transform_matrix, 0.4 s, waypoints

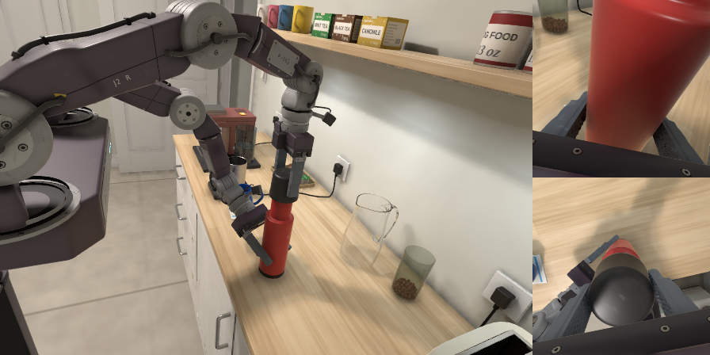R 546 -24 290, 0 0 -100, -1 -100 0, 72. L 550 -34 70, 39 -79 -47, -90 -44 0, 74. Camera 214 -605 647, 38 80 -46, 92 -38 11
right matrix: 1.000 -0.012 -0.001 0.546 -0.012 -1.000 -0.003 -0.024 -0.001 0.003 -1.000 0.290; gripper: 0.072
left matrix: 0.209 -0.897 0.390 0.550 -0.422 -0.443 -0.791 -0.034 0.882 0.001 -0.471 0.070; gripper: 0.074

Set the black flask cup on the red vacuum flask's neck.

right matrix: 1.000 -0.013 0.000 0.545 -0.013 -1.000 -0.002 -0.024 0.000 0.002 -1.000 0.287; gripper: 0.050
left matrix: 0.210 -0.897 0.390 0.550 -0.422 -0.443 -0.791 -0.034 0.882 0.002 -0.472 0.070; gripper: 0.050
